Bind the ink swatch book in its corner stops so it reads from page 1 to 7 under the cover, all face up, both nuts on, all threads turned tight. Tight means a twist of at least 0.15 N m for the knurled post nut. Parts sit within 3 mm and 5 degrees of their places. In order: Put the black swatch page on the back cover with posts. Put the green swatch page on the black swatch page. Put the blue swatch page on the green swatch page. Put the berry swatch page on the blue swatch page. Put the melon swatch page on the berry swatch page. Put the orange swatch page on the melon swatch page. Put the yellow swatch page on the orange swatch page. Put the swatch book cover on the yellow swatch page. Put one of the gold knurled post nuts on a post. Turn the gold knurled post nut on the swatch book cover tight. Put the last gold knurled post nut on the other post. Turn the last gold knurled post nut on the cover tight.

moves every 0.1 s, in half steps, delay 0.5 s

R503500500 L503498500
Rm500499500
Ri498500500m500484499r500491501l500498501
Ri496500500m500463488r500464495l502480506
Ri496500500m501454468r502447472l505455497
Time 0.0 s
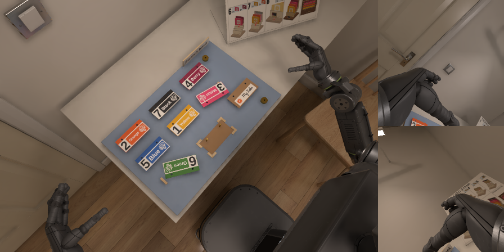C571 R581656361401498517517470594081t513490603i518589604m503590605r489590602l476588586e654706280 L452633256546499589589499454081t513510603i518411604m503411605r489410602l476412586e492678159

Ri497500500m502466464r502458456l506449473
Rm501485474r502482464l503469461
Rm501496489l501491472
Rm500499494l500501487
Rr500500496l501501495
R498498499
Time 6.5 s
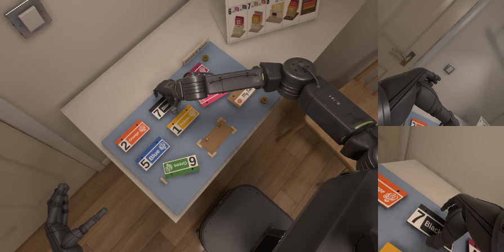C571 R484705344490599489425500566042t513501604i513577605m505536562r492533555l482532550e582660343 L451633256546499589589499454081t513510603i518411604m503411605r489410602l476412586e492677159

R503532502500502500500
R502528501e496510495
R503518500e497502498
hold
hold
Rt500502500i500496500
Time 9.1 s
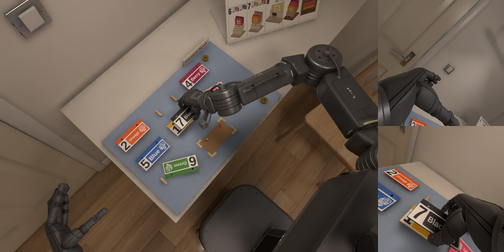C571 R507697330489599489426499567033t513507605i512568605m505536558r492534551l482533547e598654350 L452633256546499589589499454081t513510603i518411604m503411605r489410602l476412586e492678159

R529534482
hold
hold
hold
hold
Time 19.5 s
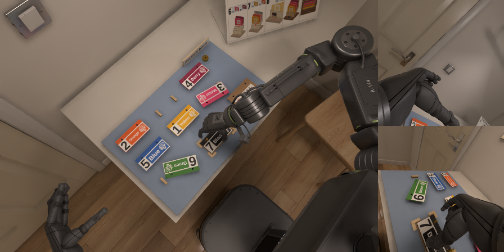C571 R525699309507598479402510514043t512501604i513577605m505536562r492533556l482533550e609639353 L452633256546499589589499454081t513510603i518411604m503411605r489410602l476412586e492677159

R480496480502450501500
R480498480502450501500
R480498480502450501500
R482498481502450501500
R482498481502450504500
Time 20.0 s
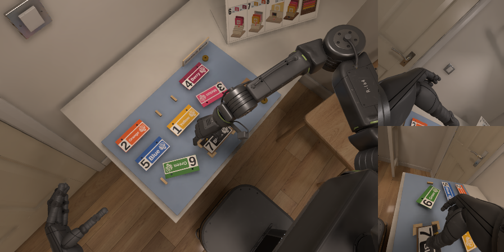C571 R520697305513598483403510480043t512501604i513577605m505536562r492533556l482533550e603638352 L452633256546499589589499454081t513510603i518411604m503411605r489410602l476412586e492677159

R483500479502450504500
R483500479500450503500e455514483
R482500481502452501500e452512481
R482500481502452501500e449510478
R480500480500450503500e450510477
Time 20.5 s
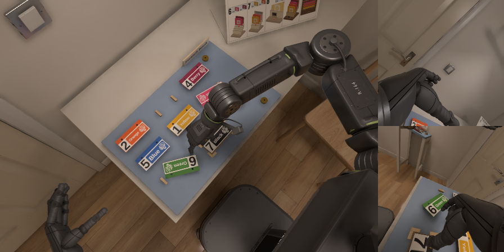C571 R516697302518598490416510447043t512501604i513577605m505536562r492533556l482533550e595640350 L452633256546499589589499454081t513510603i518411604m503411605r489410602l476412586e492677159

R481500478500450503500e449516474
R481500478500450503500e449516471
R481502478500450503500e444512467
R481502478500450503500
R480504480500450503500e445496463
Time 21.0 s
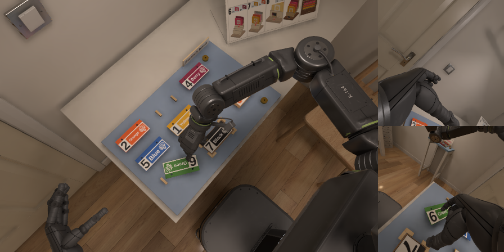C571 R512697298518598497439509421043t512501604i513577605m505536562r492533556l482533550e585643347 L452633256546499589589499454081t513510603i518411604m503411605r489410602l476412586e492677159

R480504477500452503500e439482458
R480506477500452503500e437470454
R478510476500452503500e436466448
R477512477500450503500e437470444
R477518477500452503500e439484441
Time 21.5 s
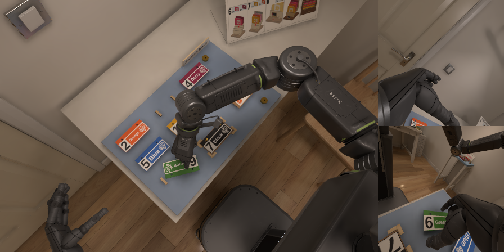C571 R507698294517599503470508405043t512501604i513577605m505536562r492533556l482533550e575645341 L452633256546499589589499454081t513510603i518411604m503411605r489410602l476412586e492678159

R482530481500456503500e450498444
R487536485500462503500e458510450
R495528491500474503500e473506466
hold
R501504498
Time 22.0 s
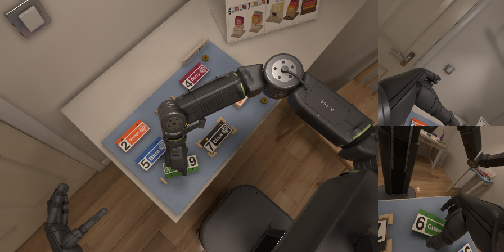C571 R502700289513599508504508400043t512501604i513577605m505536562r492533556l482533550e563640332 L451633256546499589589499454081t513510603i518411604m503411605r489410602l476412586e492678159

hold
hold
hold
R503512502t500502500i500497500
R505526504t500505500i500495500m500500499r500500498l501500499
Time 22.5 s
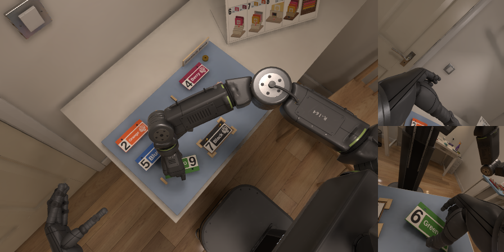C571 R499705287510599511525508404043t512501604i513577605m505536562r492533556l482533550e555640323 L451633256546499589589499454081t513510603i518411604m503411605r489410602l476412586e492677159

R506532505t500502500i500498500m500500501r500501500l501500500
R506530505500498500500i500501500
R506518502r500500501
R504510501
hold
R503502500t500502500i500497500
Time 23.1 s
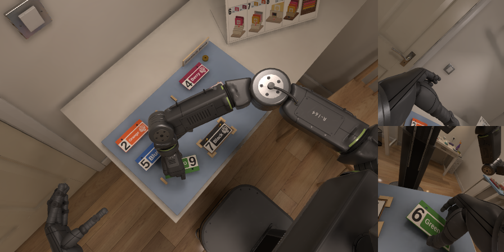C571 R499708287509599511525508404038t512504604i513574605m505536561r492533555l482533550e555641323 L451633256546499589589499454081t513510603i518411604m503411605r489410602l476412586e492677159

Rt500505500i500495500
hold
Rt500501500i500498500
Rt500503500i500494500m500500498r500500498l500500499
Rm500500497l500500498
R503498500t500504500i500494500r500500497
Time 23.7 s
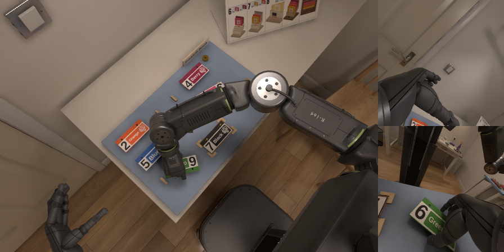C571 R500711287510599511526508404038t512504604i513574605m505536563r492534556l483533550e555644323 L452633256546499589589499454081t513510603i518411604m503411605r489410602l476412586e492677159

R504484501500504500500i500494500m500500498l500500498
R505468504500508500500t501504500m500500498r500500498
R508454506499522502500t501505500
R513452510499536502500m500501498r499501499l500500499e531462539 Le499498502
R517456513499546502500
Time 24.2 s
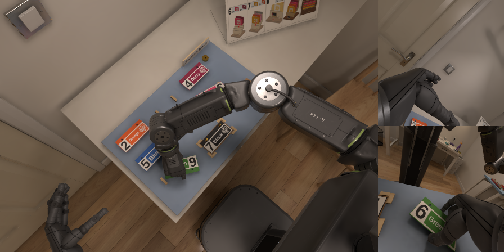C571 R500711287510599511526508404034t512508604i512572605m505536560r492534554l482533549e555644323 L452633256546499589589499454081t513510603i518411604m503411605r489410602l476412586e492677159

R522464517499550502500
R524472518498550503500
R524476518498550503500
R524480518498550503500e554470541
R524484521498550503500e550468536
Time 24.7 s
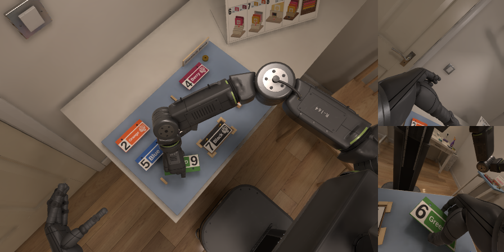C571 R501704288510599509513508401033t513508605i512570605m505537558r492534552l482533547e558640327 L451633256546499589589499454081t513510603i518411604m503411605r489410602l476412586e492677159

R525486519498552503500
R525490519499552502500
R524490518499550502500t499505500i501495500r500500499
R524492518500550503500
R524494518499550504500e540458513
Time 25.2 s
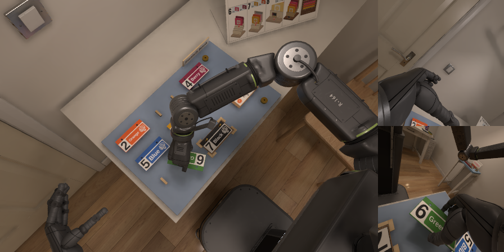C571 R505699292511599504477507403033t513508605i512570605m505537557r491534551l482533546e568633337 L452633256546499589589499454081t513510603i518411604m503411605r489410602l476412586e492677159

R524494518500550503500
R524496518500550503500
R524496518500550503500
R524498518500550503500e521432486
R524498518500550503500e513430477
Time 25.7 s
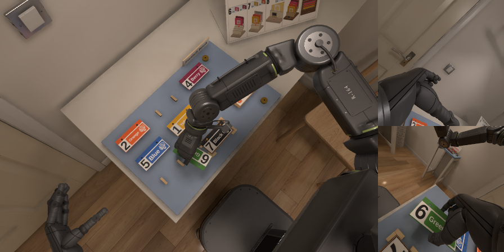C571 R509697296510599500444506417033t512508605i513570605m505537557r491534551l482533546e579626343 L451633256546499589589499454081t513510603i518411604m503411605r489410602l476412586e492677159

R522498517500550503500e500424464
R521498516502548504500e483410444
R523498513502546501500e499448472
R524498511500544500500e531514522
R525500514500548500500e560572563
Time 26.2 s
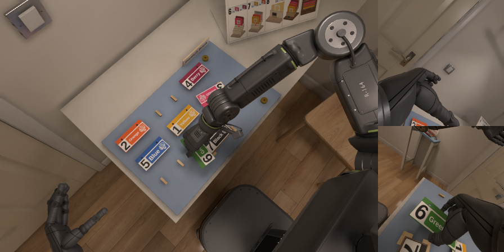C571 R513697300507600497418504442033t512508605i513570605m505537557r491534551l482533546e585614343 L452633256546499589589499454081t513510603i518411604m503411605r489410602l476412586e492677159

R523500520502550504500t501505500e565594570
R523498523504552505500e554584554
R521498521504552505500
R523500520503552502500
R524502518502552501500
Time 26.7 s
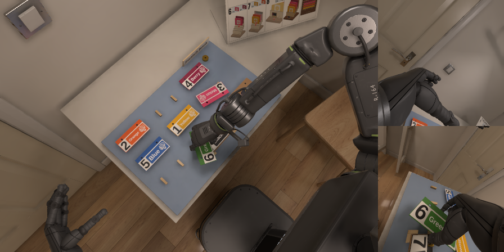C571 R517696302505600496404504472033t512508605i513570605m505537557r491534551l482533546e586602337 L451633256546499589589499454081t513510603i518411604m503411605r489410602l476412586e492677159

R525504519502552501500
R525504519503552502500
R527506521504552501500e496514502
R529508522504550501500e493510500
R529512522503550500500e490510500
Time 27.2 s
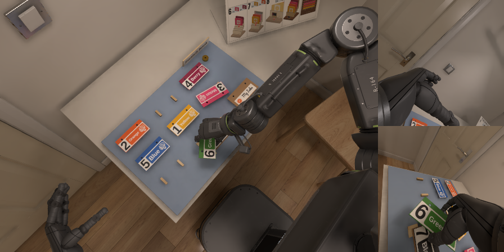C571 R522697307502600497400502508033t512508605i513570605m505537557r491534551l482533546e597617348 L452633256546499589589499454081t513510603i518411604m503411605r489410602l476412586e492677159

R530518523503550500500e486510499
R527526521503544500500e480510497
R522538517503536500500e475518496
R514534511503522500500
R509522505
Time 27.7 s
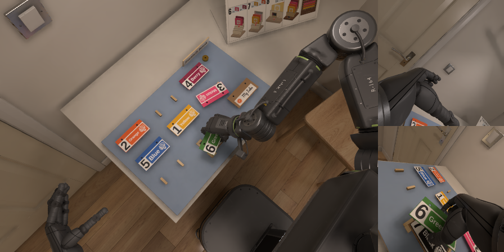C571 R527698311500600498410501543033t512508605i513570605m505537557r491534551l482533546e598622349 L452633256546499589589499454081t513510603i518411604m503411605r489410602l476412586e492677159

R504508501500504500500
R504502501500502500500
hold
hold
R503500500497500498500
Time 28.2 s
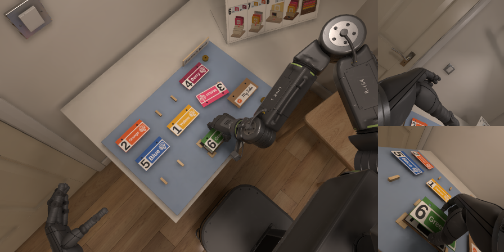C571 R531704315500600500424500565033t512508605i513570605m505537557r491534551l482533546e595625349 L451633256546499589589499454081t513510603i518411604m503411605r489410602l476412586e492677159

R503502500494500495500
R503506500494500495500
R503510500
R501512498
R501512498t502505500i500496500
hold
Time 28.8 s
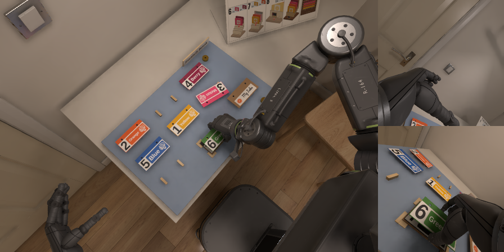C571 R531705315501600500425501566033t512508605i513570605m505537557r491534551l482533546e594625349 L452633256546499589589499454081t513510603i518411604m503411605r489410602l476412586e492677159

R503504500
hold
hold
R503500502
R502498504t499505500
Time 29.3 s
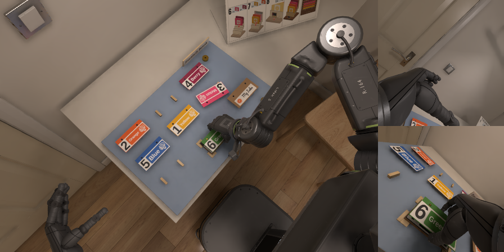C571 R531707314503600497425504566033t513508605i513570605m505537557r491534551l482533546e594626349 L452633256546499589589499454081t513510603i518411604m503411605r489410602l476412586e492677159

hold
R503498502
hold
hold
hold
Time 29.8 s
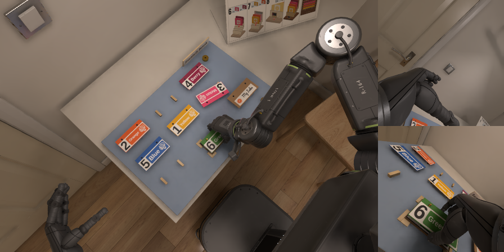C571 R531707315503600497425504566033t514508605i513570605m505537557r491534551l482533546e594627349 L452633256546499589589499454081t513510603i518411604m503411605r489410602l476412586e492677159

R502500497
hold
hold
hold
hold
R503504500496498502500
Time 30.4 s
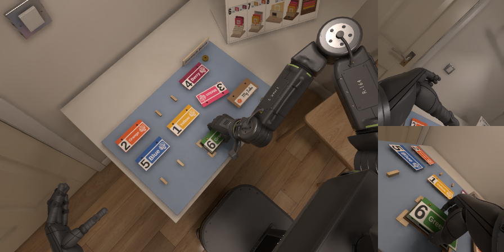C571 R531707315503600497425504566033t513508605i513570605m505537557r491534551l482533546e594627349 L452633256546499589589499454081t513510603i518411604m503411605r489410602l476412586e492677159

R504508501492498504500
R504512501
R503514500
R502512501
Rt500504500i500496500
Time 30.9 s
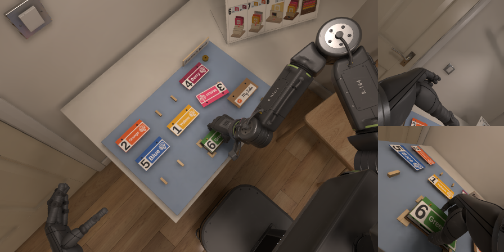C571 R531707315503600497425504566033t513508605i513570605m505537557r491534551l482533546e594627349 L452633256546499589589499454081t513510603i518411604m503411605r489410602l476412586e492677159

R503504500t500501500i500499500
Rt500499500i500501500
Rt500499500i500501500
Rt500498500i500502500
Rt500497500i500502500
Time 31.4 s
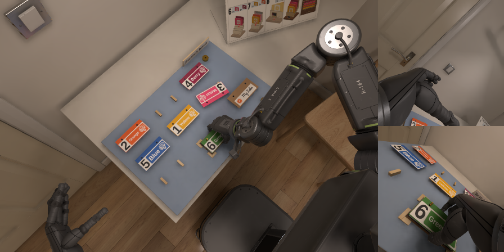C571 R531710315501600493425505566033t513508605i513570605m505537557r491534551l482533546e596629350 L452633256546499589589499454081t513510603i518411604m503411605r489410602l476412586e492677159

Ri500503500
Rm500500501r500500501
R500494500t500498500i500503500m500500503r500500502l500500501
R498476499t500497500m500499504l500500502e500480497
R490454497r500500502l500500502e499468494
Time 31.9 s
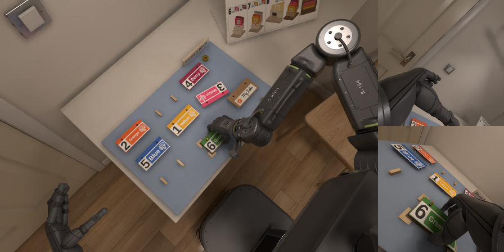C571 R531710315501600493425505566036t513506605i513573605m505537557r491534551l482533546e596630350 L452633256546499589589499454081t513510603i518411604m503411605r489410602l476412586e492677159

R464438488498500503500m500500502r500500502e480458487
R433434479l500500501e456460479
R400448469498500506500m500500501r500500502l500500501e426472468
R381468464497500508500e409490461 L501500498
R369484460497500510500l501500501e401504454
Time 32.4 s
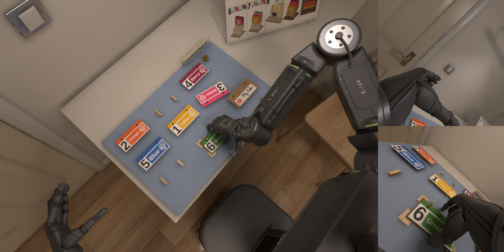C571 R531709315501600493425505566042t513502605i513577605m505537560r491534553l482533548e596629350 L452633256546499589589499454081t513510603i518411604m503411605r489410602l476412586e492677159

R368492459497502510500e401514449
R368498459497502510500e403526446
R369502460497502510500e408528439
R374510461497500510500e415538440
R383520465497500510500e422540438
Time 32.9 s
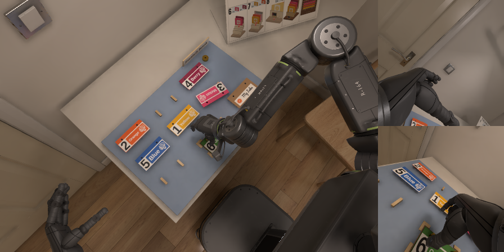C571 R514698310498600492425504566043t513501605i513577605m505536562r491534555l482533549e586622345 L451633256546499589589499454081t513510603i518411604m503411605r489410602l476412586e492677159

R409532473
R442542483
R473534492
hold
R500506500
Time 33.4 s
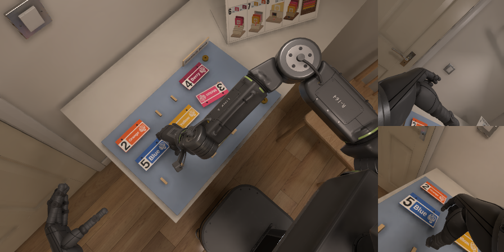C571 R487699302493599490425502566043t513501605i513577605m505536562r492534556l482533550e567626334 L451633256546499589589499454081t513510603i518411604m503411605r489410602l476412586e492677159

hold
hold
R500512500499502502500t500501500i500499500
R499526502t500503500i500495500
R499534502t500504500i500494500m500500498r500500498l500500498
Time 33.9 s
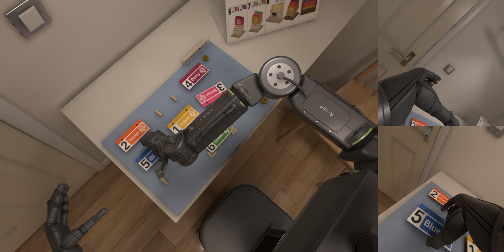C571 R476705299490599489425500566043t513501605i513577605m505536562r492534556l482533550e558633327 L451633256546499589589499454081t513510603i518411604m503411605r489410602l476412586e492677159

R502530501t500499500i500499500m500500501r500499500l500499500
R503520500t500499500i500503500m500500501r500500501l500500501
Rt500499500r500500501l500500501
hold
Rt500501500i500496500
Rt500504500i500494500
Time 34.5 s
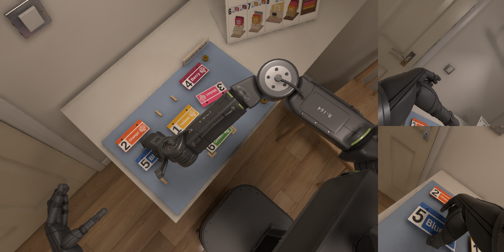C571 R476708299490599488426500567038t513504605i513573605m505536562r492534555l482533549e557636326 L451633256546499589589499454081t513510603i518411604m503411605r489410602l476412586e492677159

hold
Ri500498500
Rt500503500
hold
Rt500501500i500497500
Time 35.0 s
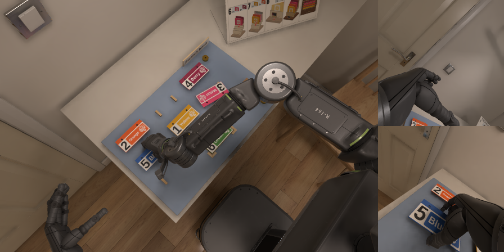C571 R476711299490599488426500567040t513503605i513574605m505536563r492534556l482533550e557638326 L451633256546499589589499454081t513510603i518411604m503411605r489410602l476412586e492677159

Rt500502500i500494500m500500498r500500498l500500499
R503496500t500503500i500493500m500500497l500500498
R504482501t500504500r500500497
R508466503t501505500m500500497l501500498e505474504
R522446507r500500498l501501498
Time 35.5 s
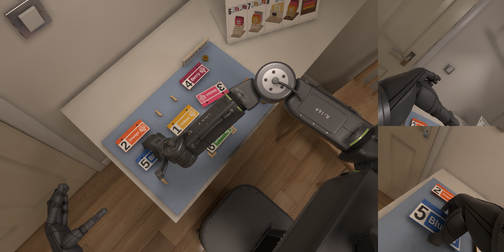C571 R476711299490599488426500567034t512507605i513570605m505536563r492534556l482533550e557638326 L451633256546499589589499454081t513510603i518411604m503411605r489410602l476412586e492677159

R543434513r500501498
R573436520
R599448528t500503500i501497500
R618468533t499502500i501498500e584464565
R626484536r500500501l500499501e589470561
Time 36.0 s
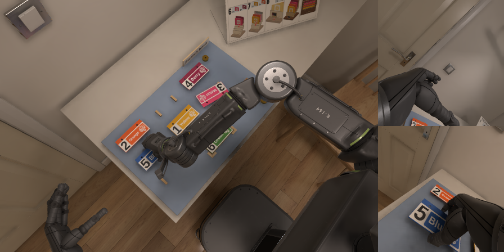C571 R476709299490599488426500567033t512507605i512567605m505536559r492534553l482533548e558636326 L451633256546499589589499454081t513510603i518411604m503411605r489410602l476412586e492677159

R629494536t499504500i500497500m500500501e593476556
R629498536t500505500i500496500
R630502537500498497500m500500499r500500499
R629506536t501505500l500501499
R622516535t501504500e606506539
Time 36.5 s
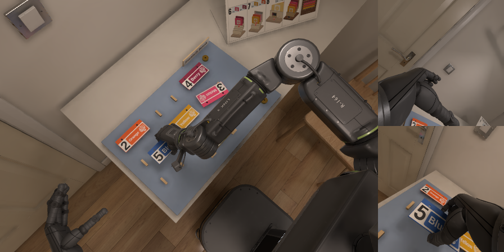C571 R490698303489599489426499567033t513506605i513567605m505536558r492535551l482534546e569627336 L451633256546499589589499454081t513510603i518411604m503411605r489410602l476412586e492677159

R608526530
R580536521t500503500i500497500
R551542512m500500501r500500501
R525532507t500502500l501499501
Rt500504500i500496500
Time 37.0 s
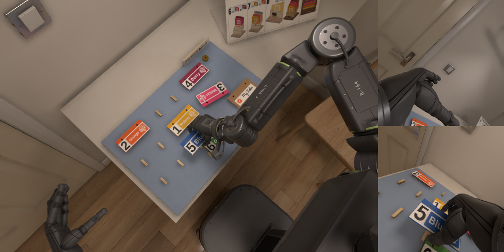C571 R516698310489599488425500566033t512507605i513567605m505536558r492534551l482533547e590624347 L451633256546499589589499454081t513510603i518411604m503411605r489410602l476412586e492677159

Rt500505500
Rt500504500r500500499
Rt500503500
Ri500497500r499500500
R501500498t500502500i500498500m500500501r500500501
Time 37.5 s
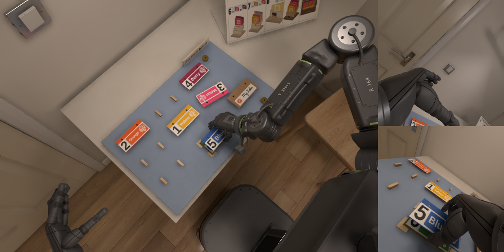C571 R531704315490599488425500566033t513507605i513568606m505536558r492534552l482534546e603629352 L452633256546499589589499454081t513510603i518411604m503411605r489410602l476412586e492677159

R500502497501500496500l500500501
R498506496t500501500m500500502r500500501
R500510497t500505500i501496499m500500501
R500514500m500500499l500500499
R502514501r500500499
R503512500t500504500i500497500
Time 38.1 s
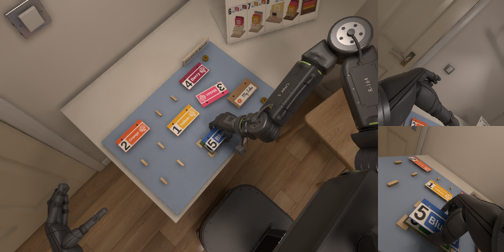C571 R531705315490599488425500566033t512506605i512568606m505536559r492534552l482533547e603629352 L452633256546499589589499454081t513510603i518411604m503411605r489410602l476412586e492677159

R503506500t500503500i500498500
Rt500502500
Rm500500501r500500501l500500501
Rt500501500i500499500
hold
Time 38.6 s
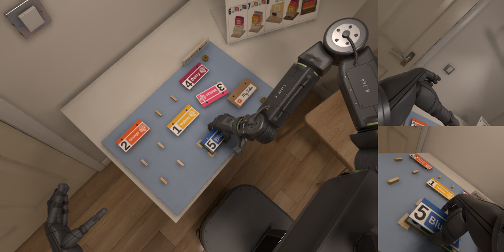C571 R531707315492599489425502566032t512507605i513567605m505536559r492534552l482533547e601630352 L451633256546499589589499454081t513510603i518411604m503411605r489410602l476412586e492677159

Rm500500501r500500501
Rl501500501
R504498501m500500501r500500501
hold
Rm500500501
Rt501501500
